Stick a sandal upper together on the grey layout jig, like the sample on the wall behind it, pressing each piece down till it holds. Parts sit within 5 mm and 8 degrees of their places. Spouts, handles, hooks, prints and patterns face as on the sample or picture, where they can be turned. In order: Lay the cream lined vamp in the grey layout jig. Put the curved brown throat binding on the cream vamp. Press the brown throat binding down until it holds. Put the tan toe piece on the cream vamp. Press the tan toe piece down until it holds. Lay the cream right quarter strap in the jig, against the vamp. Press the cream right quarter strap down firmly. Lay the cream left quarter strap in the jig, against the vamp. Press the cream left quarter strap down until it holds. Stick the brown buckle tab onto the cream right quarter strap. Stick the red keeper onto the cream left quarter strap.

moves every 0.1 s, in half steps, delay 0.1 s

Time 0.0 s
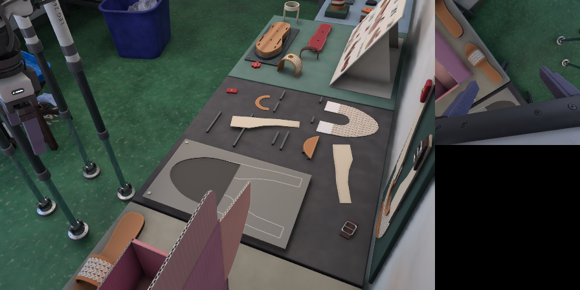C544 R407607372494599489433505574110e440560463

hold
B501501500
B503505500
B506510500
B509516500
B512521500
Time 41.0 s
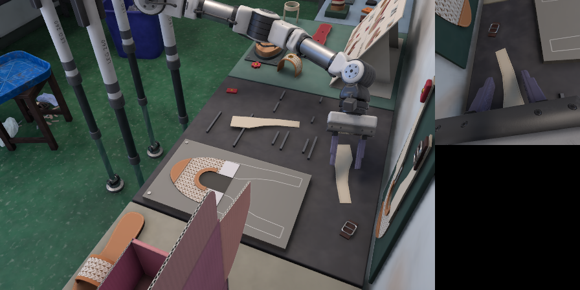C544 R571668398480569431404500528049e531628514

hold
hold
R500520500502500500500
R498536498
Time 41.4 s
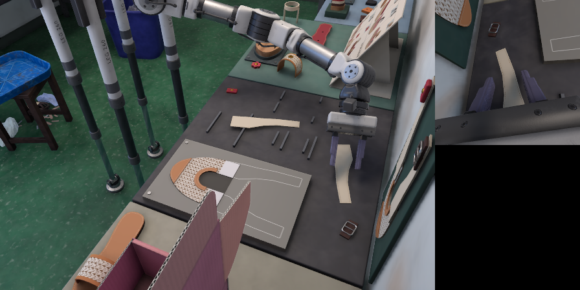C544 R571670398480570431404500528049e531629513

R498542498
R500530500
R502516502
R500506500
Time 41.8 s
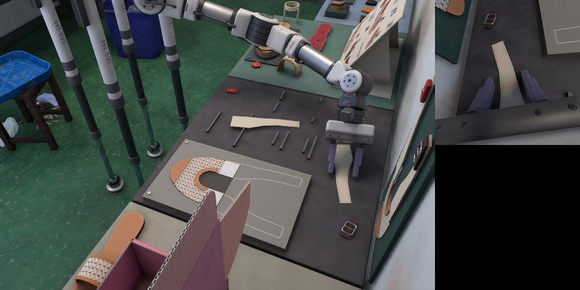C544 R570674398480569431404500528049e530631512

hold
R500506500502498500478
hold
hold
hold
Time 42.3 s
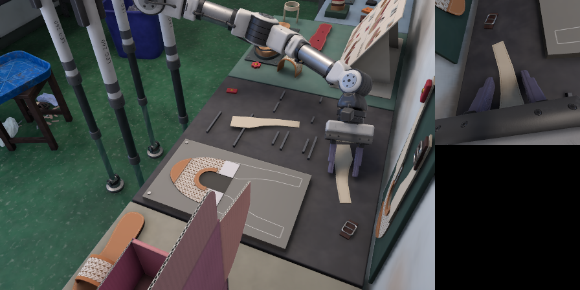C544 R570674398481570431404500527049e530631513

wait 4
R500506500502500500495
hold
hold
R496472498500498500500
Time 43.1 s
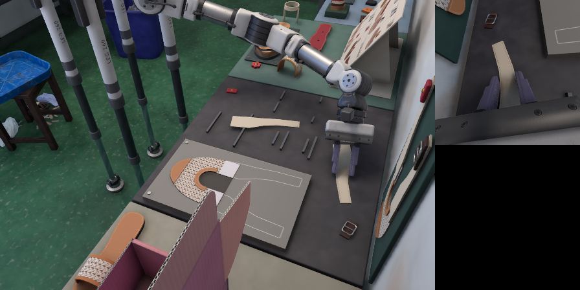C544 R571674398481570431404500527030e530631513

R490438493500492500500
R475422482500480500500
R456438475500470500500
R436466465500464500500
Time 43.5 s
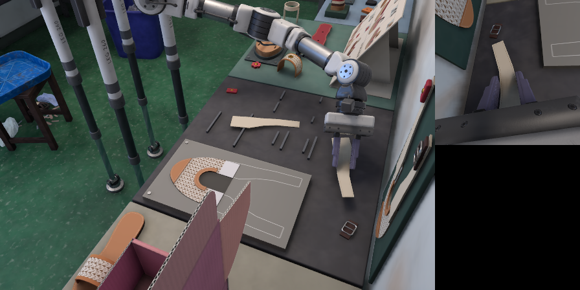C544 R566663395490570430401500515030e532626518

R427482461498462500500e507480521
R419492458498460500500
R421496458498460502500
R419500458500460502500
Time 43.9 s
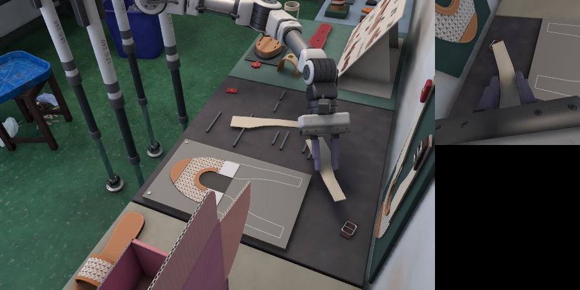C544 R552660389507570429400501491030e534620519

R421502458500458502500
R419502460500458500500
R420500462500458500500
R418500462500458500500
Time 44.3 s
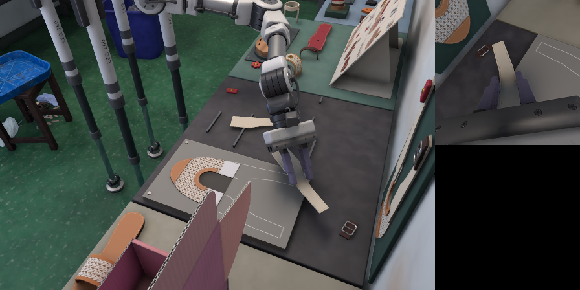C544 R536661381526570433407500464030e531620508

R421500460500458500500
R420502462500458500500
R420506464500458500500
R424514467500458498500
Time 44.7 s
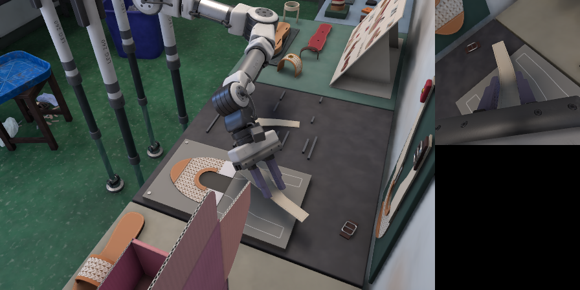C544 R521661373544570443421500439030e524621489

R432522471500460498500
R451530480500468498500
R469530488500478500500
R486520495
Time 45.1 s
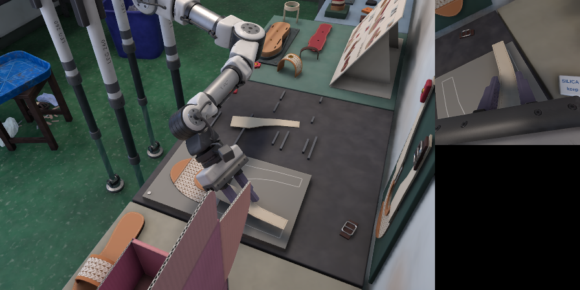C544 R508665368557569456438501421030e513624475

R494506498500496500500
hold
hold
hold
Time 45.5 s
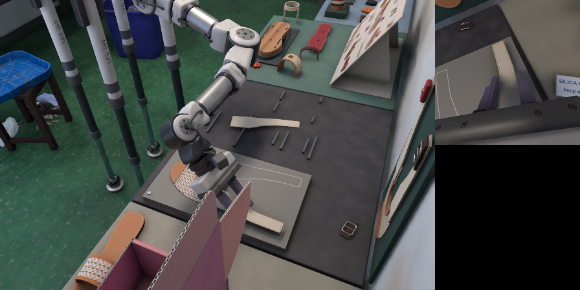C544 R507667368559569458441501419030e512624474

R500512500500502502500
R500520500
R500524500
R500516500500500500510
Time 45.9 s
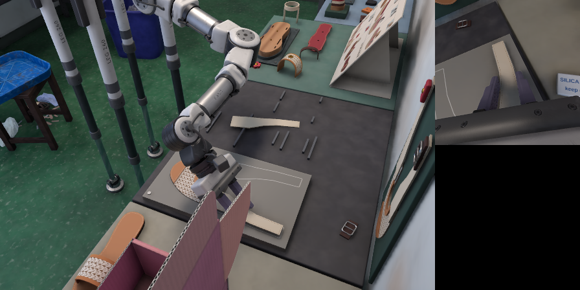C544 R507670368558569457440500420030e512626474

hold
R500502500
hold
hold
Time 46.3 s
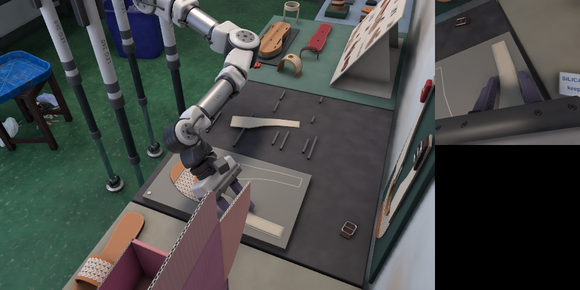C544 R507671368558569457440500420040e512626474

hold
R496488502
R490476505500500500460
R475472518
R456482533
R441492542e510480505
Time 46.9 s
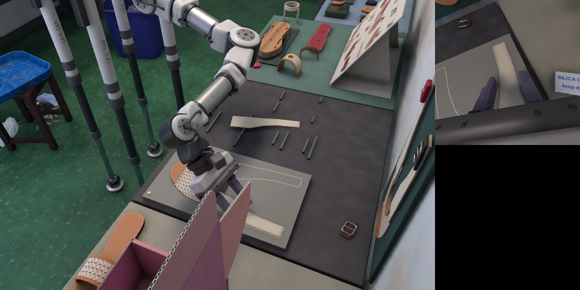C544 R504667370558569457440500420040e513625475

R437500546e508472501
R445506542e504470496
R456514533e500476494
R475518518e498484494
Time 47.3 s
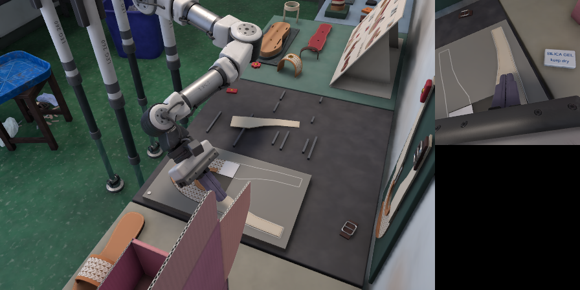C544 R491667379558569457440500420000e514620475

R489520507
R500520502
R500520500
R500518500
